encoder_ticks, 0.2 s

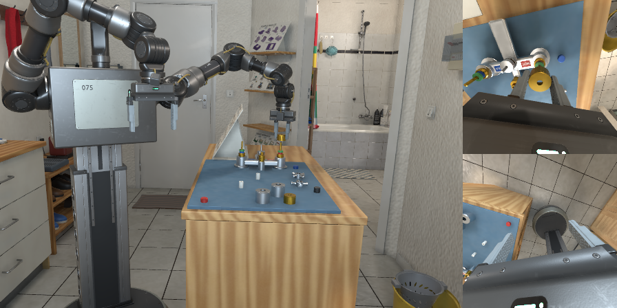R joints 141 -12 -121 91 -44 48 -161, 452 61 1144, 0 0 -100, 0 -100 0, 110. L joints 37 123 -68 88 -65 28 12, 118 775 1022, 0 -1 -100, 81 59 0, 41. Torso joints 733. Base. Camera 1456 -258 1292, -85 49 -21, 49 87 3
3650,1917,667,3088,1550,2599,221,110,2465,3452,1273,3045,1313,2362,2185,41,733,0,0,2048

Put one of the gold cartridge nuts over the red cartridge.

3651,1917,668,3089,1550,2599,221,110,2473,3449,1262,3051,1319,2354,2190,31,733,0,0,2048
